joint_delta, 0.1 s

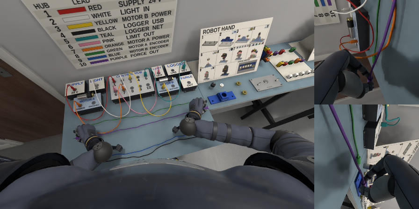R joints 25 39 -81 115 -29 -104 42, 406 -248 48, 20 -79 -58, 97 23 3, 1, tips 14 35 124, 16 58 126, 7 44 66, -9 40 59, -21 40 53. L joints -26 40 -37 127 -49 -100 39, 253 367 48, -12 81 -58, -99 -16 -2, 1, tips 14 -34 124, 16 -57 126, 6 -44 67, -9 -40 59, -21 -39 54. Torso joints 775. Base. Head 0 63. Camera 114 0 666, 45 0 -89, 0 -100 0

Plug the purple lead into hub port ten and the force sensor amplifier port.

R478531478566473457505499t502509497i502490496m500500497r500501499l500501499 L412469523543425508485499t502490497i502512496m500500497r499499499l500499499 B500500500
